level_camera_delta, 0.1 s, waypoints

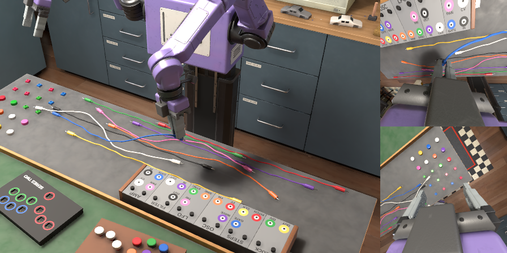R -558 710 1466, -34 90 -26, -60 0 80, 94. L -35 807 997, 14 99 -8, -60 15 79, 10. Base. Camera 972, 0 62 79, 100 0 0

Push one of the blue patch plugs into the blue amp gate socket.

R500500500499499500500 L486475487490494514490 B500500500
